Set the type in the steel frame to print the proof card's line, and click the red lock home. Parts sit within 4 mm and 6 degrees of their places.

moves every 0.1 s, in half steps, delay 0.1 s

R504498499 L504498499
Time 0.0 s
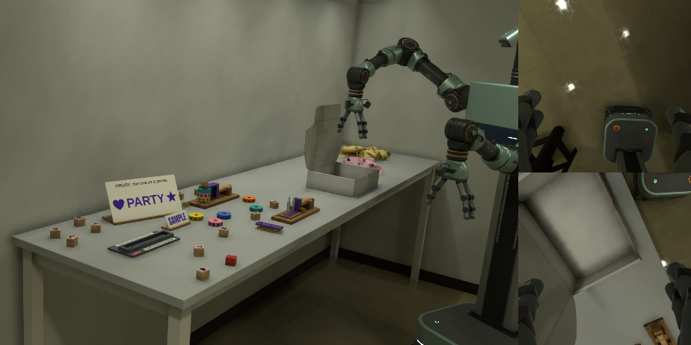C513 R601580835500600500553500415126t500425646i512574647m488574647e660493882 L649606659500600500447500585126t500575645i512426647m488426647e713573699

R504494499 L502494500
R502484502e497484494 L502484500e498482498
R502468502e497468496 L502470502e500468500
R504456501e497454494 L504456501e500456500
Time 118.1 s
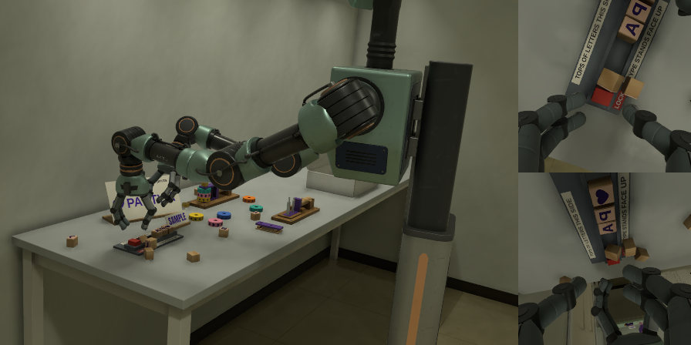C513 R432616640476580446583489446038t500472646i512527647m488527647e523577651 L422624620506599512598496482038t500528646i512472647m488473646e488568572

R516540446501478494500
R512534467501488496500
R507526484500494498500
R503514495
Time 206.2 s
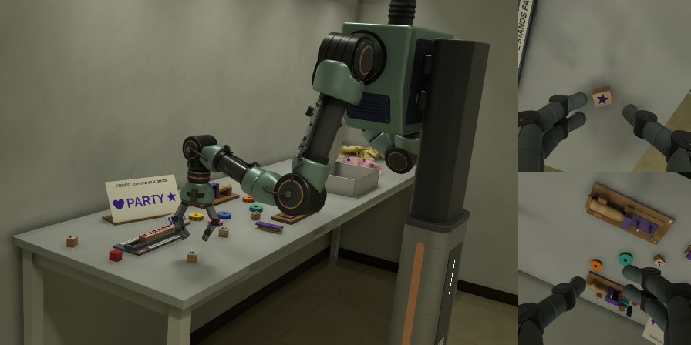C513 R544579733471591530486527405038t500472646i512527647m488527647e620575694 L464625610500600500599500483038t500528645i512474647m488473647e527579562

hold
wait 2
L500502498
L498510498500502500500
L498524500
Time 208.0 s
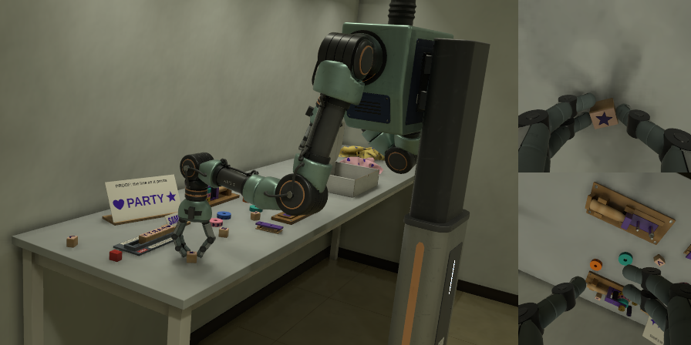C513 R544579733471591530486527405038t500472646i512527647m488527647e620575694 L463637610500600500598500481023t500521645i512482646m488479646e528580564

L502484498t500490497i500507498m500508498
L500468500500496500500
L493442503500478502500t500493498m500509497
L481424506500454502500i500502500m500511497
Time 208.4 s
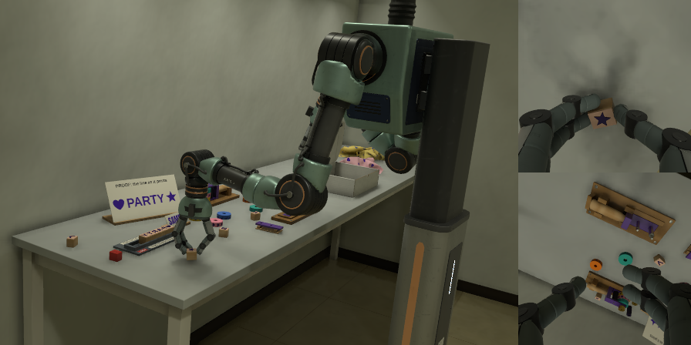C513 R544579733471591530486527405038t500472646i512527647m488527647e620575694 L463633610500600500599500484016t500517644i512489644m488479647e527579564

L465438509502428502500m500512497
L454468513505410503500t500493498
L444488517507400505500
L441496519507398505500
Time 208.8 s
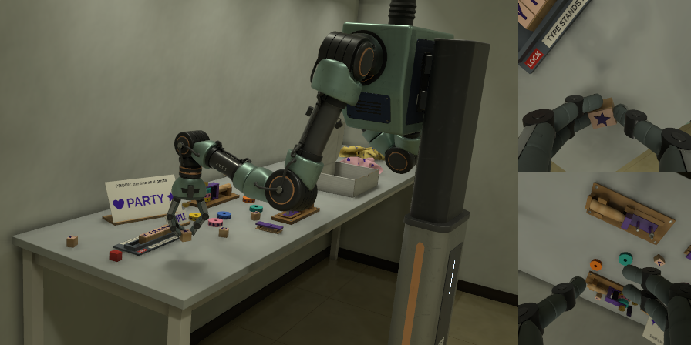C513 R544579733471591530486527405038t500472646i512527647m488527647e620575694 L455622613497600502593502538015t500517644i512490644m488479647e519577566

L441498519509398502500i500501499m500512496
L442498519511396502500
L442498517511396504500
L440498517511396502500
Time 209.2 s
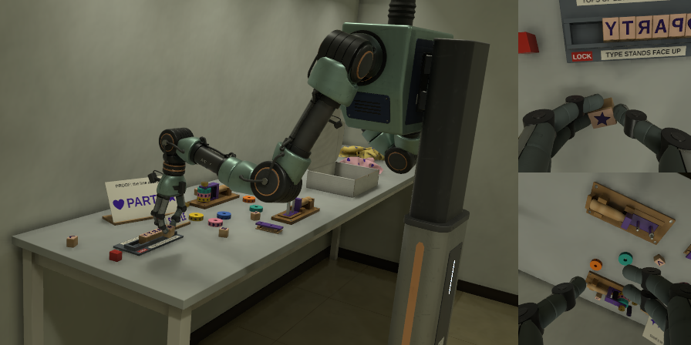C513 R544579733471591530486527405038t500472646i512527647m488527647e620575694 L442622617493600505542499591015t500517645i512491644m488480647e510574571

L442498517513400502500
L442498517514400501500
L448506516514402499500
L458512514514412499500
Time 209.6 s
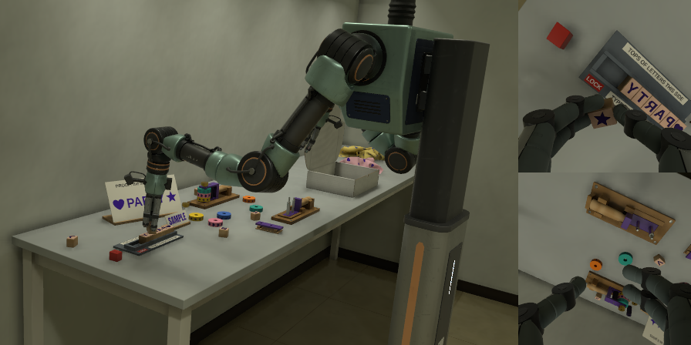C513 R544579733471591530486527405038t500472646i512527647m488527647e620575694 L429623621489599507470490595015t500517645i512491644m488480647e503569576

L473514509510436500500
L488512502506464499500
L496506501502484500500
hold
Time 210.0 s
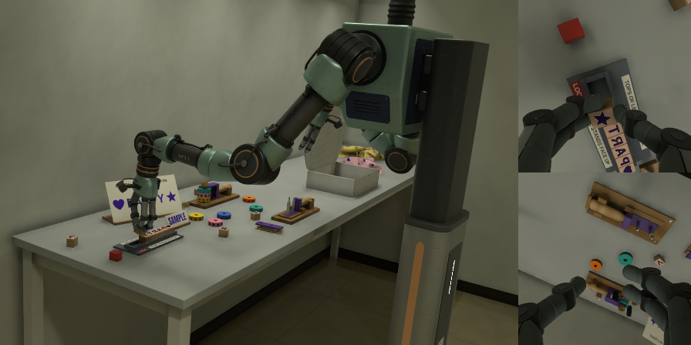C513 R544579733471591530486527405038t500472646i512527647m488527647e620575694 L424626623487599508435485575015t500517645i512491644m488480647e500567578

hold
hold
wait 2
L504496497
hold
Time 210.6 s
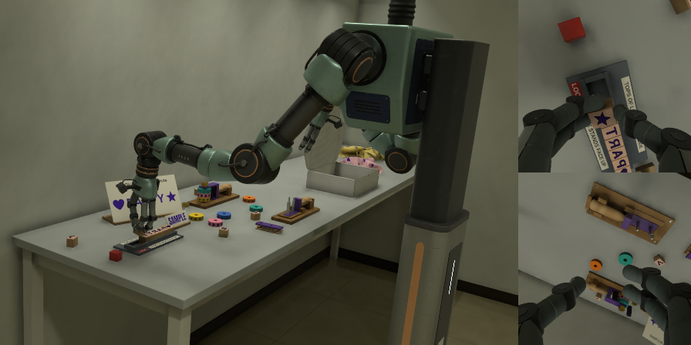C513 R544579733471591530486527405038t500472646i512527647m488527647e620575694 L424626623487599508435485574015t500517645i512491644m488480647e501567578

hold
hold
L498506500500502498500
L496514501499502496500
L498520502499502496500
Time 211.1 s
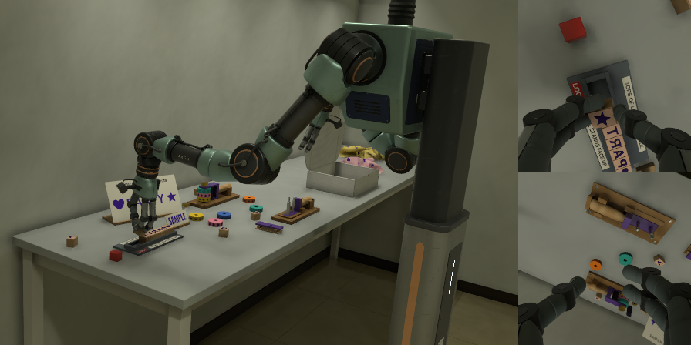C513 R544579733471591530486527405038t500472646i512527647m488527647e620575694 L423627623488599508435486575015t500517645i512491644m488480647e499566579

L500520500
L502518500
L504516497
L506510497
